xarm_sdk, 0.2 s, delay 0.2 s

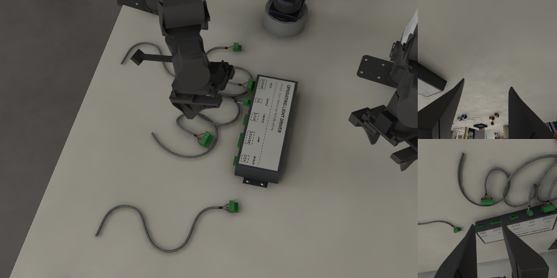R 388 -74 112, 0 33 -94, -100 -3 -1, 43. L 351 312 118, 36 -13 -92, 53 85 8, 75. Camera 1117 237 1188, -52 -20 -83, -37 93 1
right.set_servo_cartesian([388.2, -74.4, 111.5, -179.3, 19.4, -88.1])
right.set_gripper_position(492)
left.set_servo_cartesian([351.4, 312.4, 117.9, 175.0, 21.8, 146.2])
left.set_gripper_position(850)

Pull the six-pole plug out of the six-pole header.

finish()
